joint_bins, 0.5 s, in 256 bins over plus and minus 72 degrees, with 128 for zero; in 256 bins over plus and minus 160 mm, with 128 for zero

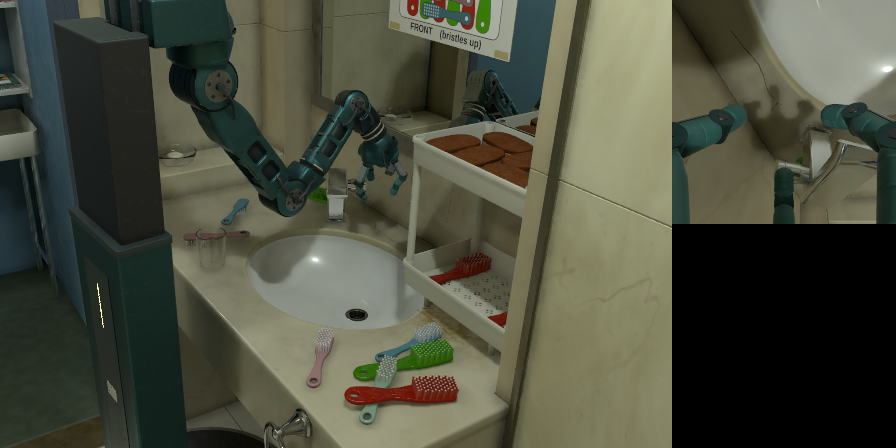R joints -2 28 111 -22 -104 -131, 553 2 161, 19 21 -96, -60 80 6, 71, tips 0 -44 152, 38 22 152, -38 22 152. Torso joints 665. Base. Camera -583 -1215 855, 57 69 -43, 78 -63 3

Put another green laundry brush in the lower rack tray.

109 143 111 121 130 116 122 128 128 128 128 128 128 128 128 128 128 128 128 128
